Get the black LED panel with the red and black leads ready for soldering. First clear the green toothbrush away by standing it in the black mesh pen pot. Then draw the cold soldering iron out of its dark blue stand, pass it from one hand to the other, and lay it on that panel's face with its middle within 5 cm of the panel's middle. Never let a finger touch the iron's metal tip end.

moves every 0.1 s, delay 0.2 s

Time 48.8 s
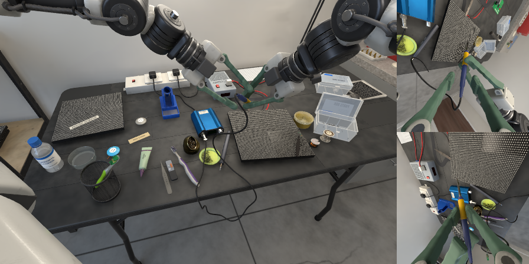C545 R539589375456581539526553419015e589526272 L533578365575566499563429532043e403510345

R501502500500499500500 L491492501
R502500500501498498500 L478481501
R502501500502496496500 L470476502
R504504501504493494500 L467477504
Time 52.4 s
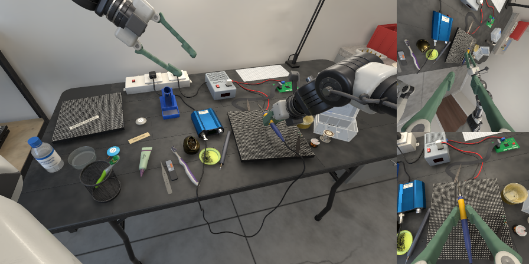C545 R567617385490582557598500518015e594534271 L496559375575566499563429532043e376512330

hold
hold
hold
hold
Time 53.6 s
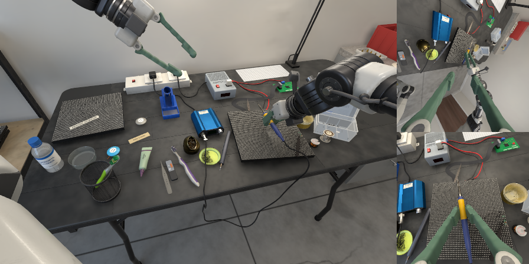C545 R567617385490582557598500518015e594534271 L496559375575566499563429532043e376512330

hold
hold
hold
hold
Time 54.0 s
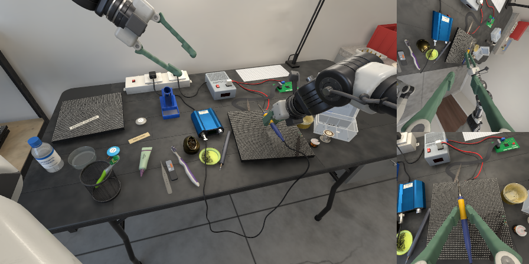C545 R567617385490582557598500518015e594534271 L496559375575566499563429532043e376512330

hold
hold
hold
hold
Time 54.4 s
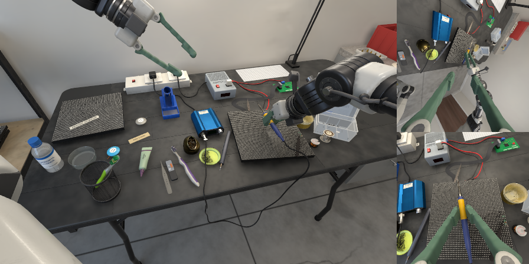C545 R567617385490582557598500518015e594534271 L496559375575566499563429532043e376512330

hold
hold
hold
hold
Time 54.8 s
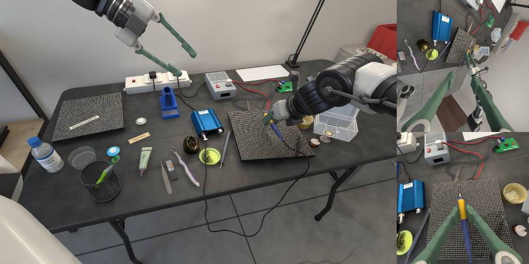C545 R567617385490582557598500518015e594534271 L496559375575566499563429532043e376512330

hold
hold
hold
hold
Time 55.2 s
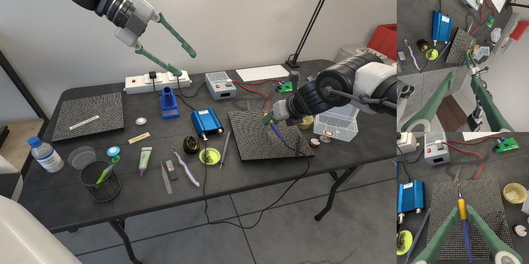C545 R567617385490582557598500518015e594534271 L496559375575566499563429532043e376512330

R500504499
R499508499
R499513500
R499517500e500518498
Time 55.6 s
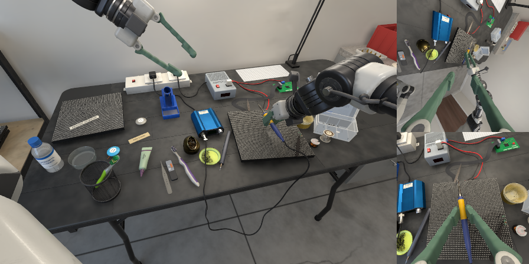C545 R567618385490582557598500518015e594535271 L496559375575566499563429532043e376512330

R500517500
R501513500
R500508500
R500505500
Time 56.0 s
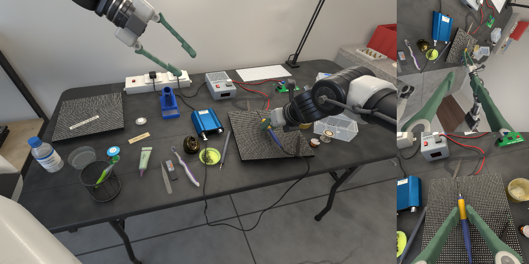C545 R566624384490582557598500518015e593541271 L496559375575566499563429532043e376512330

hold
hold
hold
hold
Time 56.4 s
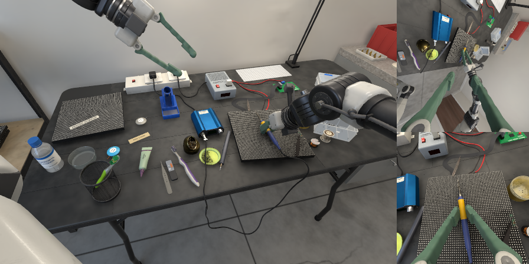C545 R566627385490582557598500518015e593542271 L496559375575566499563429532043e376512330

hold
R500500500500500501526
hold
hold
